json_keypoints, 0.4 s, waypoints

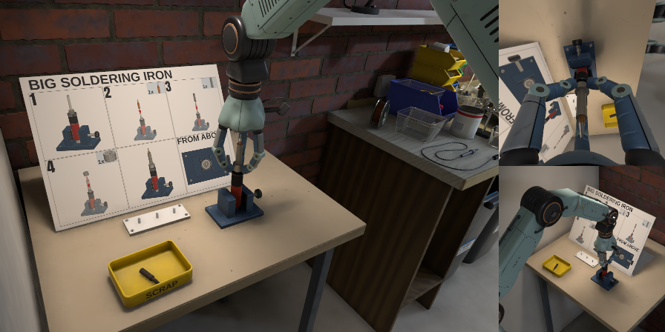R 551 60 126, 0 0 -100, -85 53 0, 19, tips 0 -18 146, 15 8 147, -16 10 146. Base. Camera -31 351 491, 76 -42 -49, -43 -90 9
{"arm": {"points": [551.0, 60.1, 246.1, 567.9, 49.2, 126.2, 534.5, 70.2, 126.1], "thumb": [0.0, -17.5, 146.4], "index": [15.2, 7.9, 146.9], "middle": [-15.8, 9.5, 146.4]}, "base": [0.0, 0.0, 0.000]}

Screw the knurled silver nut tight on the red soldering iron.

{"arm": {"points": [552.1, 60.4, 245.7, 552.3, 48.8, 125.7, 549.5, 70.8, 125.6], "thumb": [0.0, -8.2, 143.1], "index": [3.4, 4.7, 140.9], "middle": [-3.1, 1.2, 141.2]}, "base": [-0.1, 0.0, 0.000]}
